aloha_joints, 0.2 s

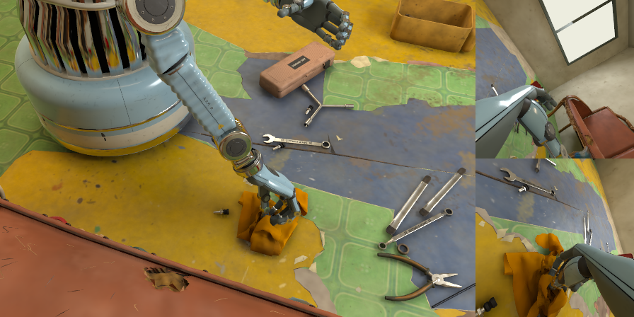R joints 48 20 -33 22 10 -3 -6, 535 -268 45, -13 -52 -85, 79 46 -41, 0, tips 15 85 124, 25 96 126, 6 97 127, -11 92 122, -28 95 107. L joints 30 34 -41 73 10 44 113, 528 21 379, -13 -98 17, -99 14 4, 108, tips 16 -23 126, 25 -155 127, 7 -155 127, -11 -156 122, -28 -156 103. Torso joints 23. Camera 601 -732 836, -18 59 -78, 95 31 1
[0.526, 0.598, -0.710, 1.273, 0.168, 0.773, 1.968, 1.00, 0.016, -0.023, 0.126, 0.025, -0.155, 0.127, 0.007, -0.155, 0.127, -0.011, -0.156, 0.122, -0.028, -0.156, 0.103, 0.834, 0.347, -0.581, 0.377, 0.176, -0.055, -0.108, 0.00, 0.015, 0.085, 0.124, 0.025, 0.096, 0.126, 0.006, 0.097, 0.127, -0.011, 0.092, 0.122, -0.028, 0.095, 0.107, 0.023]

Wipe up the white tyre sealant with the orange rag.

[0.526, 0.598, -0.710, 1.272, 0.168, 0.774, 1.969, 1.00, 0.016, -0.023, 0.126, 0.025, -0.155, 0.127, 0.007, -0.155, 0.127, -0.011, -0.156, 0.122, -0.028, -0.156, 0.103, 0.792, 0.386, -0.442, 0.366, 0.163, -0.044, -0.085, 0.00, 0.018, 0.099, 0.118, 0.023, 0.086, 0.123, 0.006, 0.091, 0.125, -0.011, 0.092, 0.122, -0.028, 0.096, 0.106, 0.023]
